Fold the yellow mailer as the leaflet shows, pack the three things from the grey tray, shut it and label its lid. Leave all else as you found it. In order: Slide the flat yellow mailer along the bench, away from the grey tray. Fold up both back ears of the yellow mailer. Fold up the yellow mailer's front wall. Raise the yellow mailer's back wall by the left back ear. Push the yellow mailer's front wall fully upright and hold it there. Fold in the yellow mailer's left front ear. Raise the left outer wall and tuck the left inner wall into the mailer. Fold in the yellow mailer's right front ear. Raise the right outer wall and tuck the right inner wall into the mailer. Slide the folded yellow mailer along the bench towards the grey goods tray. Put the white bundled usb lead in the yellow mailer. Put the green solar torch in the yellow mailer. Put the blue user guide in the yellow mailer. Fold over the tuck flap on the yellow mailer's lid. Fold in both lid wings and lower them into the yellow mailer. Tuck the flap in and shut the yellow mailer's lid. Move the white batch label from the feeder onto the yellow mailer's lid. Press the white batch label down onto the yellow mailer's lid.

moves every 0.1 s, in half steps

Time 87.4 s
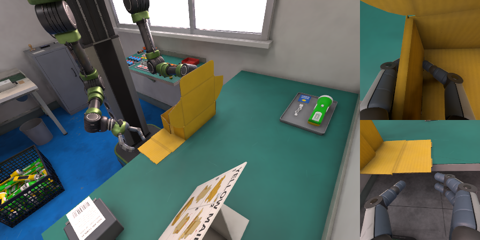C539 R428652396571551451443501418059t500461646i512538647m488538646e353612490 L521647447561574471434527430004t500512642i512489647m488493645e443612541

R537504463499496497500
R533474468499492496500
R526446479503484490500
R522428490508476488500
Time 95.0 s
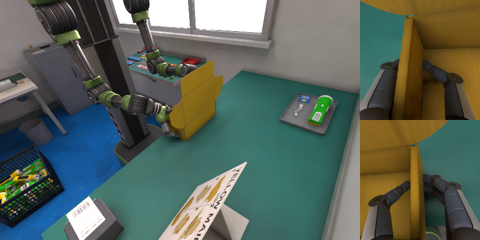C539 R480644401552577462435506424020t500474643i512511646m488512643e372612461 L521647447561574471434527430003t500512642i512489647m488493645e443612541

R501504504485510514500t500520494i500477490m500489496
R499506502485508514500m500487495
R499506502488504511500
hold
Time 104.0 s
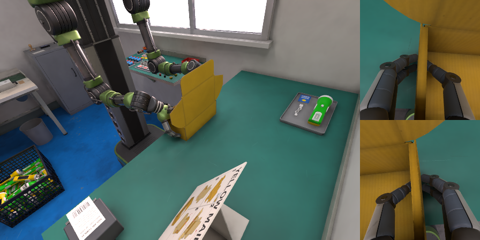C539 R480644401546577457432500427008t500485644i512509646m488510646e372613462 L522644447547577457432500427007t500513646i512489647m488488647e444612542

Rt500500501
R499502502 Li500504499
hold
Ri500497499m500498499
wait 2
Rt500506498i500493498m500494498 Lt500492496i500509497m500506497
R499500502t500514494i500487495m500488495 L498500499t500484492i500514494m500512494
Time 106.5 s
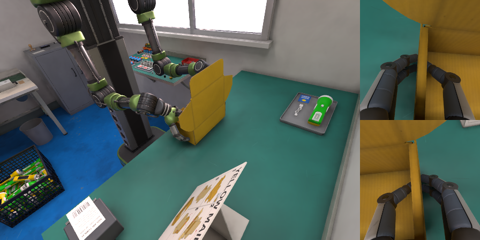C539 R491642389547577456432500427003t500487644i512508646m488508646e382613452 L534641434547576456432500427004t500510644i512489647m488489646e455612532

B554495499
B558495500
B561495500
B562494500
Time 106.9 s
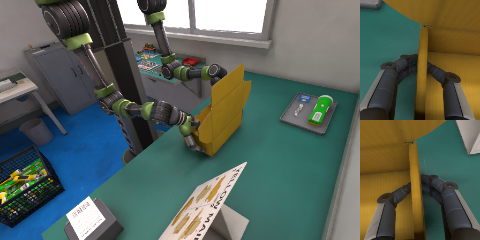C539 R508642371546577456432500427003t500487644i512508646m488508646e398613434 L550642416547577456432500427004t500510644i512489647m488490646e471612514

B562494499
B560495499
B558495499
B553496500
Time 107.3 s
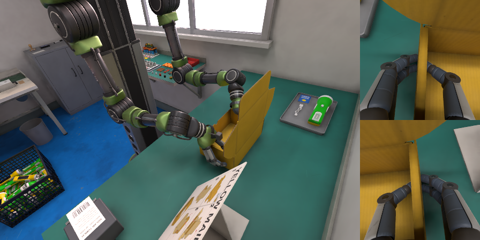C539 R523642355546577456432500427003t500487644i512508646m488508646e415613416 L565642400547577456432500427004t500510644i512489647m488490646e488612496

B548496500
B540497500
B533497500
B524498500
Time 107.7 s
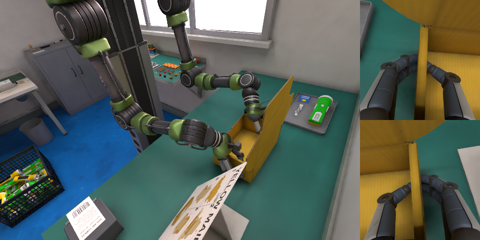C539 R536642341546577456432500427003t500487644i512508646m488508646e427613404 L578642386547577456432500427004t500510644i512489647m488490646e500612483

B516498500
hold
Rt500517492i500481491
hold
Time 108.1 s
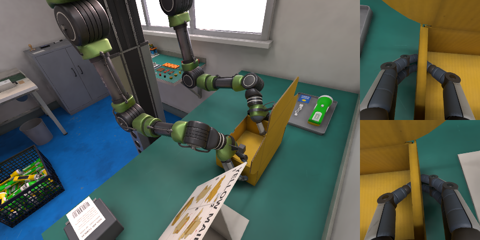C539 R537642339546577456432500427003t500487644i512508646m488508646e430613400 L580642384547577456432500427004t500510644i512489647m488490646e503612480

hold
hold
hold
R504500514 L502500515500500500500
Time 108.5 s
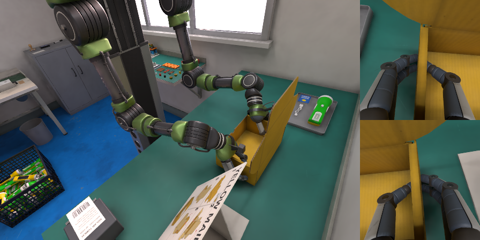C539 R538642339546577456432500427003t500487644i512508646m488508646e430613400 L580642384547577456432500427004t500510644i512489647m488490646e503612480

R509498532500498500500 L504498535500498500500
R513498552500496500500 L506498554
R516498562t500515494i500483492m500485493 L509498564500496500500
R515504553501496498500t500516493i500482491m500484492 L508506555
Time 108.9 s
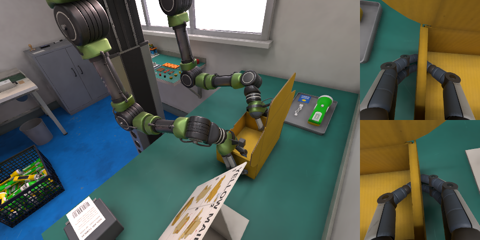C539 R540642346547577457433499426003t500487644i512507646m488508646e429613402 L581642392548577457433500426004t500510644i512489647m488490646e501613483

R513510540t500517492i500481491m500483492 L504510539
R508514521 L502514521
R505514512 L499514510i500520490m500517492
hold
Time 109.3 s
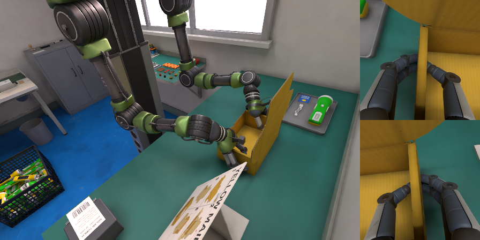C539 R541644350547577457433500426003t500487644i512507646m488508646e428613403 L582644396548577458433500425004t500510644i512489647m488490646e499613485

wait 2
Rt500513494i500486493m500487494 Lt500486493i500515493m500513494
Rt500504498i500495498m500495498 L496500499498500499500t500495498i500505498m500505498
Rt500499500i500501500m500501500 Lt500501500i500499500m500499500
Rt500498500i500502500m500502500 Lt500502500i500498500m500498500
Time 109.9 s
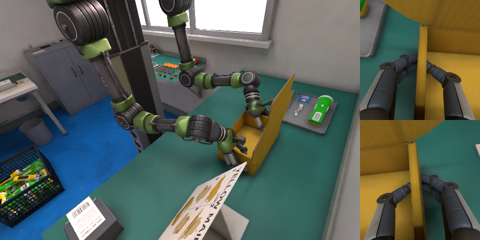C539 R541644350547577458433500426007t500486644i512509647m488510646e428613403 L582644396548577458434500425007t500511644i512487647m488488646e499613485

Rt500497500i500503500m500503500 L498500499t500503500i500497500m500497500
Rt500496500i500503499m500503499 Lt500504500i500497500m500497500
R497500501498500499500t500487501i500517500m500516500 Lt500510500i500490499m500491500
Rt500487501i500518500m500517500 Lt500509501i500492499m500492500
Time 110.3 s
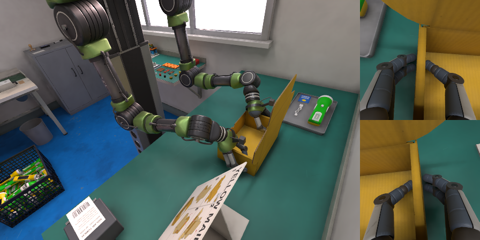C539 R541644350547577458433500425023t500478645i512518647m488518646e428613403 L582644396548577457434500425019t500518644i512482647m488482646e499613485

Rt500491501i500514500m500514501 Lm500494500
Li500498500
Rt500499500m500502500
Rt500499500 Lt500501500
R498498499 L497496501
R498492499 L497492501
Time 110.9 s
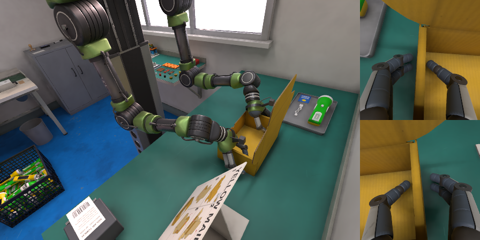C539 R541644350547577458433500425039t500471645i512528646m488528646e428613403 L582644396548577457434500425028t500523645i512478646m488478646e499613485

R500482500 L497484501
R499462502 L500468500
R499444502498498499500 L500448500
R497426501490492499500 L502424501
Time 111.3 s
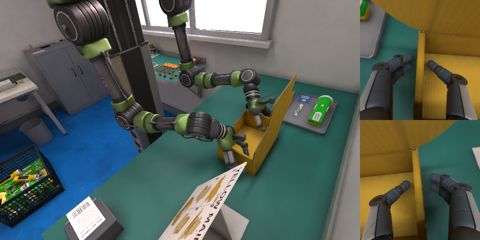C539 R541640350548577457434500425040t500471645i512528646m488528646e429613403 L582640396548577457434500425028t500523645i512478646m488478646e499613485

R494420500480484498500 L502404507499496504500
R489422501461470496500 L515384526500484513500
R486430504444458497500 L531376549502468521500
R484440503432448497500 L558400581508446536500
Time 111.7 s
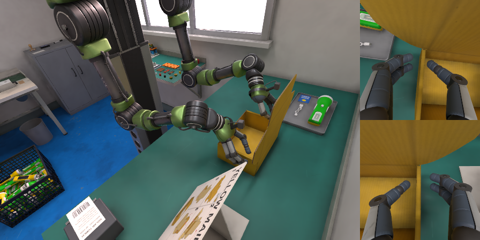C539 R540629350553571453441491420040t500471645i512528646m488528646e428613403 L583627398547578459437498423028t500523645i512478646m488478646e503612482

R485446502425442499500 L580438605512424550500
R485452500422442501500 L600478609516408557500
R488454498422442503500 L612504602514398561500
R488458498422442503500 L624520587509392557500
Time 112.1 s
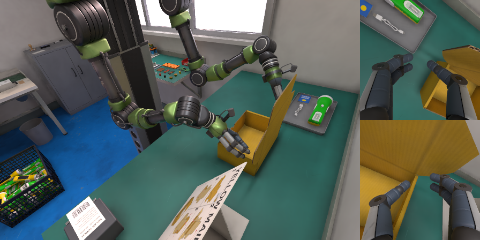C539 R539620350569550447467457416040t500471645i512528646m488528646e423614406 L596617414537591481473491404028t500523645i512478646m488478646e516609478

R490460497421442505500 L632526575505388552500
R489464496422442507500 L644530562500386546500
R489464494420444508500 L650532551498386541500
R490464491420446508500 L640530542494396532500
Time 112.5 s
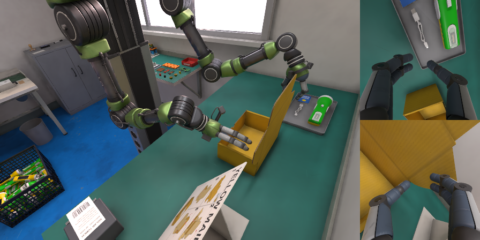C539 R537613349586528456495420440040t500471645i512528646m488528646e421614407 L619622427510599500543496410028t500523645i512478646m488478646e533602474

R491466489419446510500 L617524535495414522500
R489464488419448510500 L576516524496442511500
R487464488419448512500 L540506513
R486464485419448512500 L513502504
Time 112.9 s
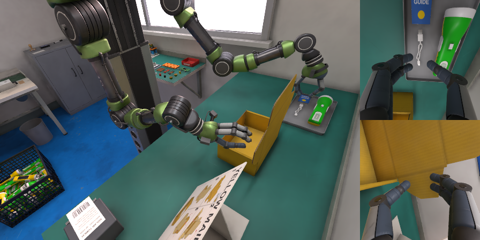C539 R537607348595517473512403481040t500471645i512528646m488528646e421614407 L634626432499600500574501433028t500523645i512478646m488478646e544595472

R485466483418448514500
R485466483417450516500
R485468483419450518500
R485468483418450520500
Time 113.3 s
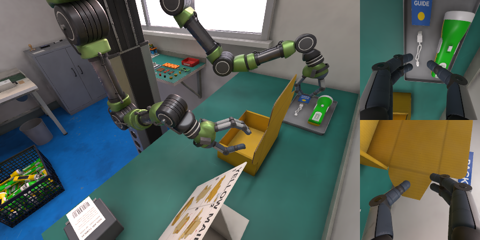C539 R535602346598517493518406529040t500471645i512528646m488528646e423614404 L635626432500600500575500434028t500523645i512478646m488478646e544595472

R485468483418450520500
R485470483418450520500
R486468483418452520500
R486468483419452523500
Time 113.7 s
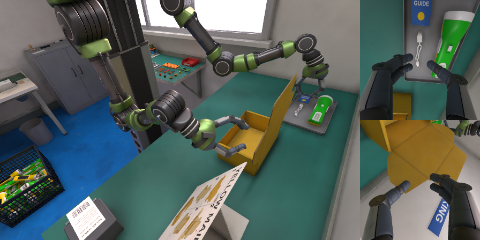C539 R533597343595529510513431571040t500471645i512528646m488528646e427613400 L635626432500600500575500434028t500523645i512478646m488478646e544595472

R487468481419452523500
R488468479419452525500
R488470477419452525500
R489470474418452527500
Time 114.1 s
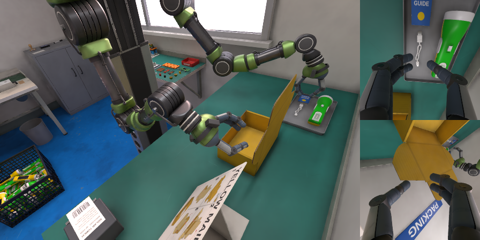C539 R531593340586547518497469595040t500471645i512528646m488528646e431612396 L635626432500600500575500434028t500523645i512478646m488478646e544595472

R491470470418452527500
R492472466420454529500
R493476462421456530500
R493480462428462528500
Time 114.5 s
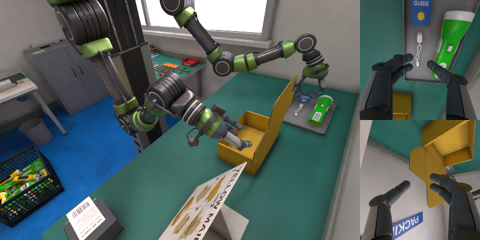C539 R530589335573567513473510596040t500471645i512528646m488528646e437610390 L635626432500600500575500434028t500523645i512478646m488478646e544595472

R496484467440468523500
R496490478461478517500
hold
hold
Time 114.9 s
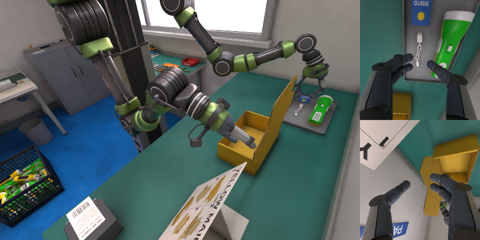C539 R529587330564576504458531585040t500471645i512528646m488528646e440608387 L635626432500600500575500434028t500523645i512478646m488478646e544595472

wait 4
R496498501
L496496501
R494496500
hold
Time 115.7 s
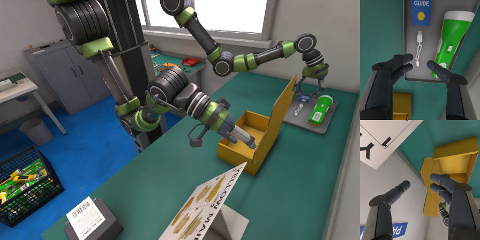C539 R529587330564577504457531585040t500471645i512528646m488528646e440608387 L635626432500600500575500434028t500523645i512478646m488478646e543595472

hold
hold
L494518500500498500500
L492540498
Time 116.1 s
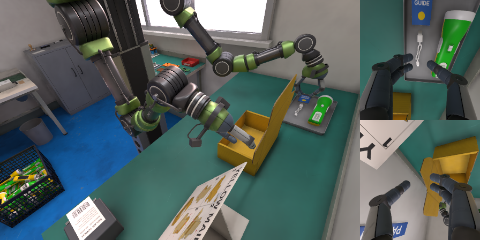C539 R529587330564577504457531585040t500471645i512528646m488528646e440608387 L634627432500600500575500434028t500523645i512478646m488478646e543595472

L489568496500496500500
L487584496
L489584496
L490574497500498500500
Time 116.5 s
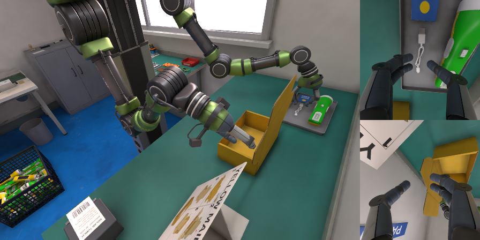C539 R529587330564577504457531585040t500471645i512528646m488528646e440608387 L633640431500600500576500435028t500523645i512478646m488478646e540597473

L492558500
L496542501
L497524501
hold
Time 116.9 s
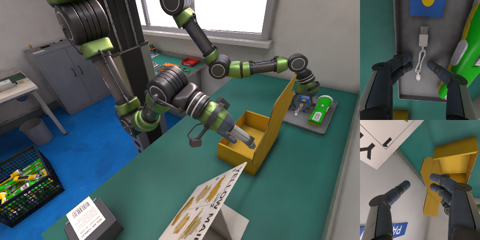C539 R529587330564577504457531585040t500471645i512528646m488528646e440608387 L632646431499600500576501436028t500523645i512478646m488478646e539598473

hold
hold
L498502499
L498504499
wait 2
Lt500500501
hold
Lt500501501i500501501m500500501
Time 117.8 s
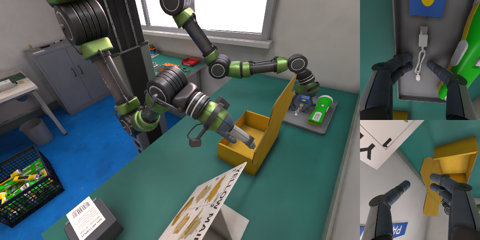C539 R528587330564577504457531585040t500471645i512528646m488528646e440608387 L633647431500600500577500436027t500522645i512478646m488478646e539598473

L497504501500500500500
Lt500495500i500505500m500505500
L497502501i500505500m500505500
Lt500494500i500506500m500506500
Lt500495500i500505500m500505500
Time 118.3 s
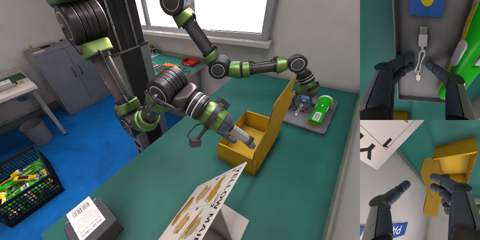C539 R528587330564577504457531585040t500471645i512528646m488528646e440608387 L633647431500600500577500436019t500518646i512482647m488482647e539598473

Lt500495500i500505500m500505500
Lt500499500i500505500m500501500
Li500505500
Lt500496499i500502499m500503499
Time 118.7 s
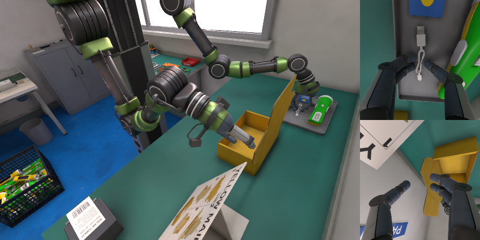C539 R528587330564577504457531585040t500471645i512528646m488528646e440608387 L633646431500600500577500436015t500517646i512486647m488484647e539598473

Lt500492497i500503498m500506498
Lt500489496i500505497m500508497
L497500501i500506497
L496488501
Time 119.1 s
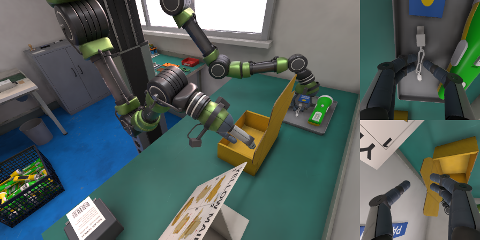C539 R528587330564577504457531585040t500471645i512528646m488528646e440608387 L633647431500600500576500436013t500515645i512486646m488484647e539598473

L494474500
L478456495501506498500
L454444492503512499500t500496498i500504499m500504499
L419436485505522497500t500495498i500504499m500503499
